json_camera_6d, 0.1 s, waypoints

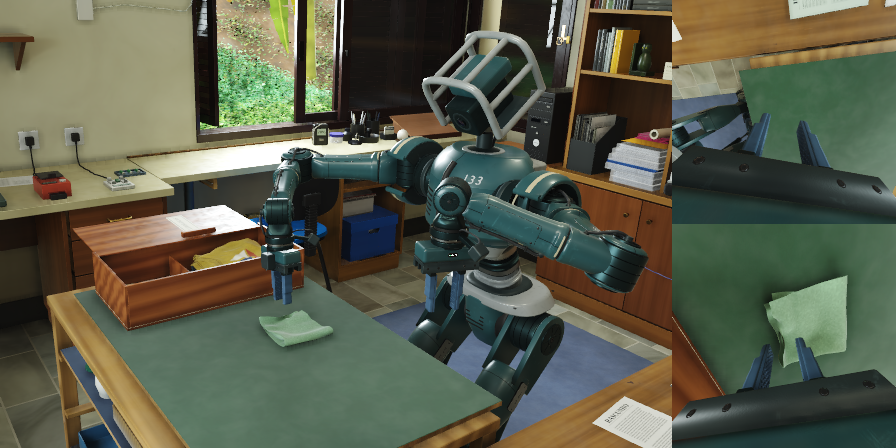R -128 175 1605, 3 98 21, 57 16 -80, 33. L 199 148 1254, -3 95 32, -96 6 -26, 38. Base. Camera 764, 3 -95 -32
{"right": {"position": [-0.128, 0.175, 1.605], "rotation": [0.818, -0.144, 0.557, 0.575, 0.158, -0.803], "gripper": 0.033}, "left": {"position": [0.199, 0.148, 1.254], "rotation": [0.266, 0.320, -0.909, -0.963, 0.057, -0.262], "gripper": 0.038}, "base": [0.000, 0.000, 0.000]}

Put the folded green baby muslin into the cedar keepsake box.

{"right": {"position": [-0.125, 0.165, 1.596], "rotation": [0.818, -0.147, 0.556, 0.575, 0.183, -0.797], "gripper": 0.033}, "left": {"position": [0.199, 0.148, 1.254], "rotation": [0.266, 0.320, -0.909, -0.963, 0.057, -0.262], "gripper": 0.038}, "base": [0.000, 0.000, 0.000]}
